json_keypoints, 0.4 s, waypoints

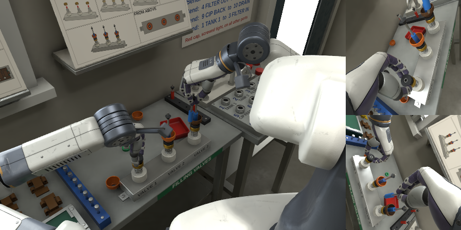R 533 48 1053, 24 6 -97, 20 97 11, 0, tips 15 41 124, 24 51 125, 6 53 125, -10 42 60, -21 40 54. L 459 210 926, 0 0 -100, -99 12 0, 25, tips 15 -24 124, 24 -64 125, 6 -63 125, -10 -40 65, -21 -39 59. Base. Camera -88 152 1484, 79 -6 -61, -8 -100 0
{"right": {"points": [504.2, 41.3, 1169.0, 531.4, 38.2, 1051.8, 535.4, 57.7, 1053.9], "thumb": [15.2, 40.9, 124.4], "index": [23.7, 51.1, 125.4], "middle": [5.9, 53.0, 125.4], "ring": [-9.8, 41.8, 59.8], "little": [-21.1, 40.0, 54.2]}, "left": {"points": [458.7, 210.1, 1046.1, 436.3, 212.8, 926.1, 481.0, 207.6, 926.1], "thumb": [15.4, -23.5, 124.3], "index": [23.6, -63.7, 125.3], "middle": [5.8, -63.2, 125.1], "ring": [-9.6, -40.1, 64.9], "little": [-21.4, -39.3, 59.0]}, "base": [0.0, 0.0, 0.000]}

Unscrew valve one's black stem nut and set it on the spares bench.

{"right": {"thumb": [15.9, 45.0, 123.0], "index": [22.9, 48.8, 124.6], "middle": [5.8, 50.8, 124.3], "ring": [-10.0, 42.0, 59.2], "little": [-20.7, 39.9, 54.2]}, "left": {"points": [458.6, 210.2, 1046.0, 444.6, 211.2, 926.0, 472.5, 209.2, 926.0], "thumb": [15.6, -37.3, 121.2], "index": [22.6, -56.2, 123.0], "middle": [5.9, -53.9, 122.0], "ring": [-9.6, -40.1, 59.7], "little": [-20.3, -40.4, 54.7]}, "base": [0.0, 0.1, 0.000]}
